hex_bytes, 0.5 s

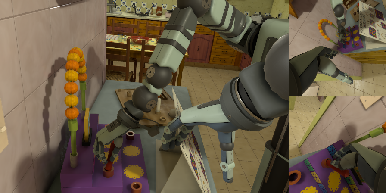R -66 462 574, -2 100 1, -93 -2 -37, 7, tips 12 30 105, 18 49 106, 3 50 105, -10 50 102. L 103 237 312, 0 100 1, 66 1 -76, 81, tips 13 10 103, 18 -89 104, 3 -89 105, -11 -90 102. Base. Camera 614, 3 41 91, 100 -8 0

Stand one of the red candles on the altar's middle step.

8337FC7D6800800800E18800800800800800800800800800800800800800800800800800800000800800800800800800800800800800800800800800800
